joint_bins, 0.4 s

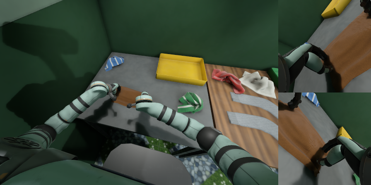R joints 48 6 -62 87 30 -100 102, 456 88 810, 9 1 -100, 99 9 9, 31, tips 13 18 104, 17 61 105, 3 61 105. L joints 13 43 -18 110 44 -71 48, 478 281 809, 9 -1 -100, -99 10 -9, 31, tips 12 -18 104, 17 -61 105, 3 -61 106. Torso joints 264. Base. Head 14 49. Camera 122 22 1381, 56 16 -81, 25 -97 -2

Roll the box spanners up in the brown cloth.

128 127 125 119 125 137 126 98 128 128 128 128 128 128 128 128 128 127 125 125 120 121 137 124 100 128 128 128 128 128 128 128 128 128 128 128 128 128 128 128
